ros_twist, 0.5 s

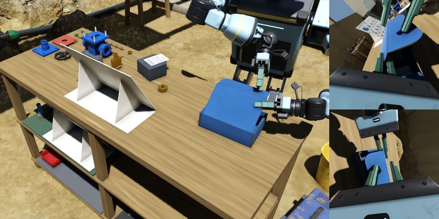R 485 80 187, 81 16 -57, 58 -6 81, 33. L 553 100 141, 12 -97 -20, -60 9 -79, 7. Base. Camera 1605 219 924, -69 -35 -63, -46 89 1

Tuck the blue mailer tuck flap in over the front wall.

right_twist: {linear: {x: 0.048, y: -0.006, z: -0.068}, angular: {x: 0.00, y: -0.03, z: 0.01}}
right_gripper: {position: 0.044}
left_twist: {linear: {x: -0.010, y: 0.000, z: -0.014}, angular: {x: -0.02, y: -0.15, z: 0.00}}
left_gripper: {position: 0.006}
cmd_vel: {linear: {x: 0.000, y: 0.000}, angular: {z: 0.000}}
